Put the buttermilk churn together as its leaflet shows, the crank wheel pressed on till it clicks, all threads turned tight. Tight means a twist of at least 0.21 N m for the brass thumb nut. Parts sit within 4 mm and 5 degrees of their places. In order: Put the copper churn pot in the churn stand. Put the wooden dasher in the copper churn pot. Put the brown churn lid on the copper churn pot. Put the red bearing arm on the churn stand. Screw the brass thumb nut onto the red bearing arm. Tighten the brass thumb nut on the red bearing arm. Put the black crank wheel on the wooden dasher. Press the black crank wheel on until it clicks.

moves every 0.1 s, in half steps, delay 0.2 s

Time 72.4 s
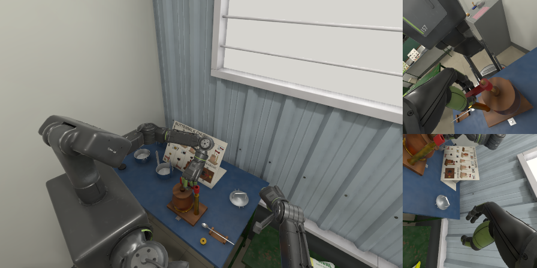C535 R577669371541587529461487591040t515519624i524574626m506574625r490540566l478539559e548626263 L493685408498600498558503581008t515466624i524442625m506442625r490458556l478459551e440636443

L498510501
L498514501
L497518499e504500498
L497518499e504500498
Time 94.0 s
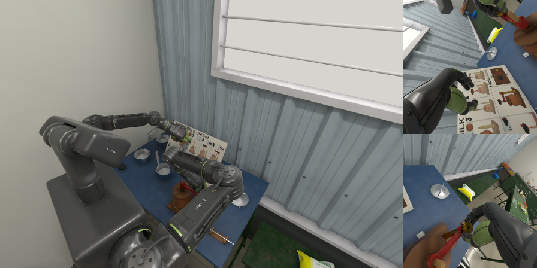C535 R502685401501600500598499482024t517527625i524566626m506566626r490543556l478542551e529618354 L482669472532587538412513545032t515477624i523430625m507430626r490460566l478461560e373631450

R499498498500404500500t498495500i500505500m500506500r500499502l500499501e541470451
R501496497500398500500t499497500m500504500r500498506l501498505
R501496497500396500500r500499504l500499504e548480430
R498498496500396500500r500497504l500499503
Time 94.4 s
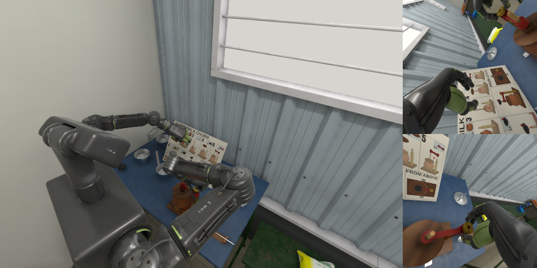C535 R502685401501600499588499547034t515522625i524571626m506572626r490542558l478540553e537612344 L482669472532587538412513545032t515477624i523430625m507430626r490460566l478461560e374631450

R498496496501396502500m500499500r500498504l501498503e546490416
R499498498501398502500
R501498497500400500500l501499502e530488428
R501498497500414500500t500501500r500500502l500500501
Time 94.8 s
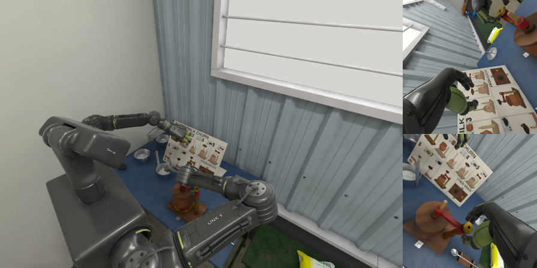C535 R502685400501600499530500596035t515522625i524572626m506572626r490539564l479538557e547610326 L482669472532587538412513545032t515477624i523430625m507430626r490460566l478461560e373631450

R502496499501432502500e503476474
R500496500501440502500r500501501l500501501
R500496500501444502500r500501501
R502498499502446499500l500501501e506518495
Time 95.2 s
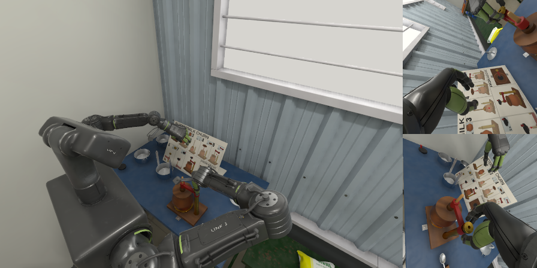C535 R502685400501600499474501597034t515522625i524572626m506571626r490539565l479538558e548605320 L482669472532587538412513545032t515477624i523430625m507430626r490460566l478461560e373631450

R504498498502448499500e519560489
R502498495500448500500e519584493
R500498496500440500500e512598503
R500500496500426500500e502608519 Le503502501
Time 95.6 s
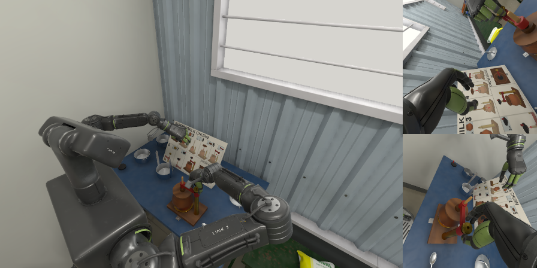C535 R502684401501600500439501579034t515522625i524572626m506571626r490540566l478539559e551614318 L482669472532587538412513545032t515477624i523430625m507430626r490460566l478461560e373631450

R500500496500414500500
R500500496499404498500
R499498498499398498500
R499498498500396500500
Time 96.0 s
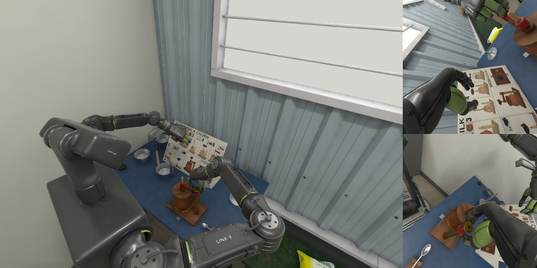C535 R502684400501600500404501529034t515522625i524572626m506571626r490540566l478539559e549631325 L482669472532587538412513545032t515477624i523430625m507430626r490460566l478461560e373631450

R498500496500398500500e450502584
R500500496499412498500e453484572
R500498496499432498500
R500498496501462497500
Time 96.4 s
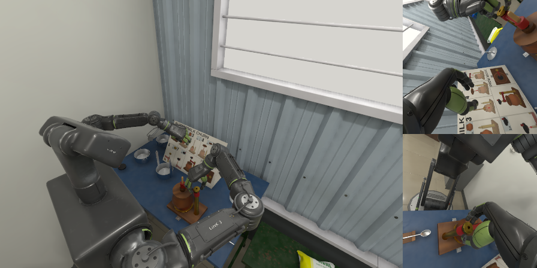C535 R502684401500600500410500457034t515522625i524572626m506571626r490540566l478539559e539632342 L482669472532587538412513545032t515477624i523430625m507430626r490460566l478461560e373630450

hold
R503498496
hold
Rt500505500i500494500m500494500
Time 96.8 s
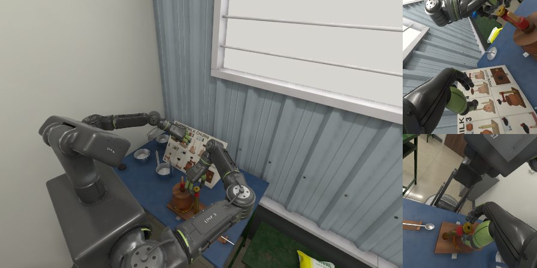C535 R502684400501600500418501443034t515522625i524572626m506571626r490540566l478539559e537631346 L482669472532587538412513545032t515477624i523430625m507430626r490460566l478461560e373630450

R499500498498500501500
Rt500505500i500494500m500494500
R501500497500504500500t500502500i500494500m500498499
R501500497500512500500i499498500m500498499
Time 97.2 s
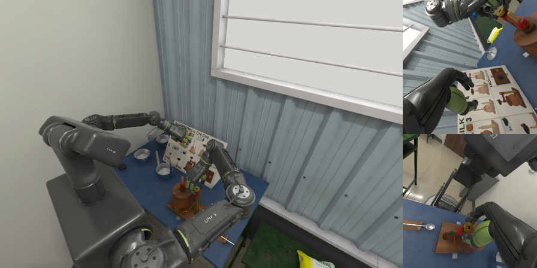C535 R502684401500600499418500443025t515526625i524566626m506566626r490540566l478539559e537632346 L482669472532587538412513545032t515477624i523430625m507430626r490460566l478461560e373630450

R501500497500524500500t500509498i499495499m500494498r500500499l501500499e511498486
R502500499500540500500t501517495i498492497m499491497r500500497l501500497
R502498499502560499500t502521493i498490496m499489496
R501498497502576499500r500500497l501500497e539500439
